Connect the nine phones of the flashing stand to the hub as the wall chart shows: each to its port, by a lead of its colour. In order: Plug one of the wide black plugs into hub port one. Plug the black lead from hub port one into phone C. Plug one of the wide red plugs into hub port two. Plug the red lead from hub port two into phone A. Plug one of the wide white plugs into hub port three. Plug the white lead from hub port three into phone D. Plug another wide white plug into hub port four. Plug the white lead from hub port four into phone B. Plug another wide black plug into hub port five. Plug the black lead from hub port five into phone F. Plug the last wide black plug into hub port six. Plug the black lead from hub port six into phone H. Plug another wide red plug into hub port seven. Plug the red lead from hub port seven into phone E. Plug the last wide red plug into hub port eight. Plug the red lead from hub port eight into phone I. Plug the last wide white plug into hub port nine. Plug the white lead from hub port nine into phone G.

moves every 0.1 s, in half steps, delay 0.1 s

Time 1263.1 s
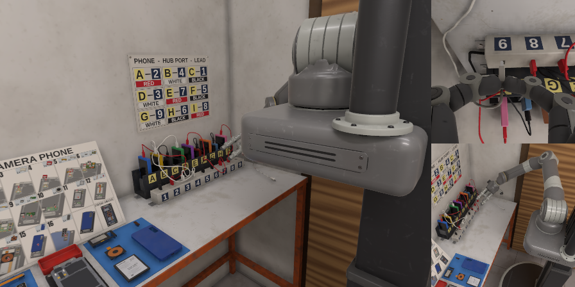C515 R528594557455580539428492431001t500485657i530626656m500510660r470626656e601476465

R476512521
R476508521
R476502521
R478500517
R486500512
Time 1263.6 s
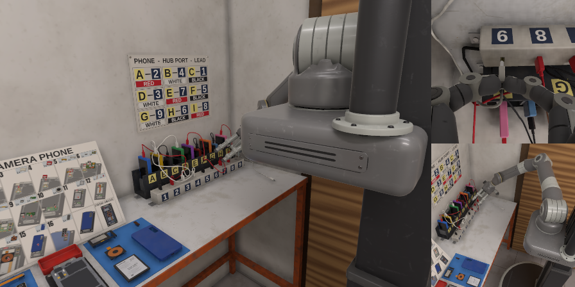C515 R521597563455580539428493431001t500485657i530626655m500510660r470626656e594481470

R490500508
R494500506
hold
hold
hold
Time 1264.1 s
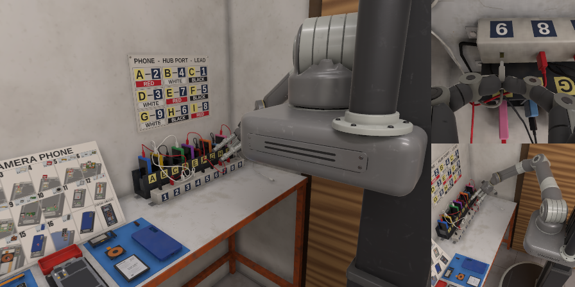C515 R519598565455580539428493431001t500485657i530626655m500510660r470626656e591482471

hold
hold
hold
hold
hold
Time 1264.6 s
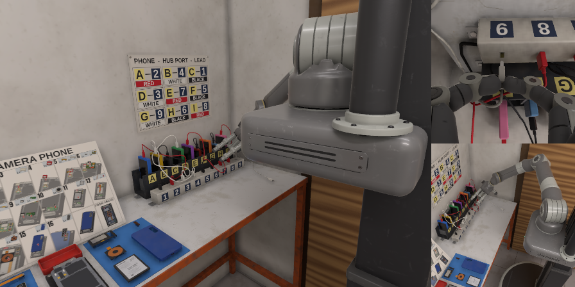C515 R519597565455580539428493431001t500485657i530626655m500510660r470626656e591482471

hold
hold
R501502498
R501506498499502502500
R501508498499504502500
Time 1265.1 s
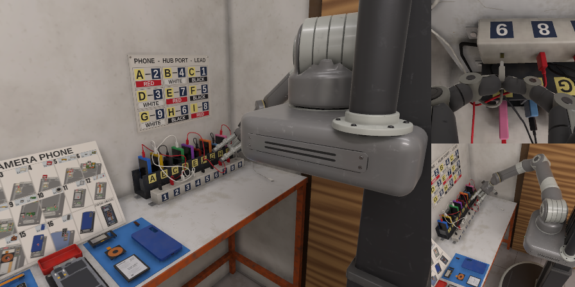C515 R519598565455580539428493431001t500485657i530626655m500509660r470626656e591482471

R501508498
R498508499
R500508500
hold
R500502500
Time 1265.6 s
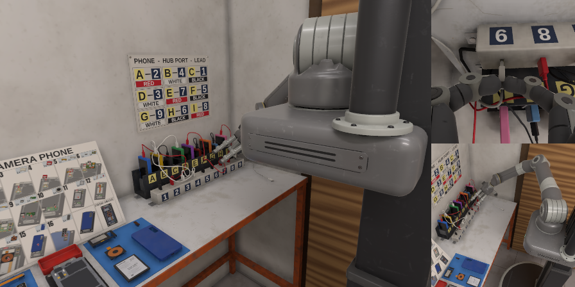C515 R519600565455580539427492433001t500485657i530626655m500510660r470626656e591483471

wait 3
R500504500
hold
hold
R499504497
R502504497
R502504497
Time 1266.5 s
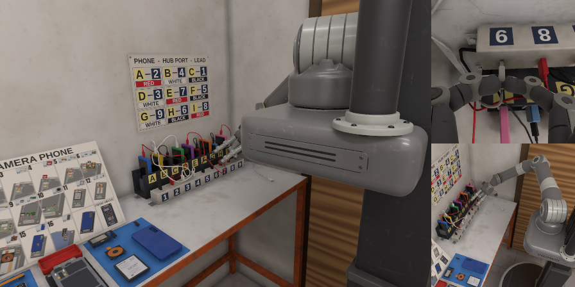C515 R519600564455580540427492433001t500485657i530626655m500510660r470626656e591484471

R503502495
R503502495
R503502495
R502502497
hold
